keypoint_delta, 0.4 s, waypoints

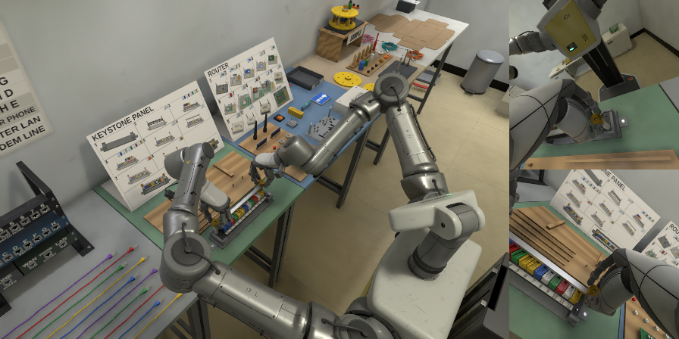R 64 903 842, -1 100 0, -81 -1 59, 22, tips 15 31 133, 25 65 133, 0 72 136, -11 46 62. L -84 904 663, 0 100 0, -94 0 34, 16, tips 16 -34 134, 26 -68 135, 7 -65 134, -11 -47 60. Base. Camera 995, 3 71 71, 100 -5 0

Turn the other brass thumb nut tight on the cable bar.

R501500502507500496494501505t500497501i500509502m506501500r500498509 L500500499513500496486500506t500483495i498509497m500506498r500500500 B500500500
